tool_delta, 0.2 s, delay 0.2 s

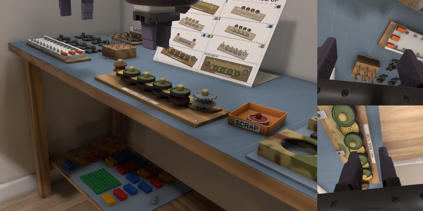R 0 156 790, 0 100 1, -76 0 -65, 28. L -261 143 1143, 0 100 0, -79 0 61, 94. Base. Camera 323, 2 37 93, 100 -4 0

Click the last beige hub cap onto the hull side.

done
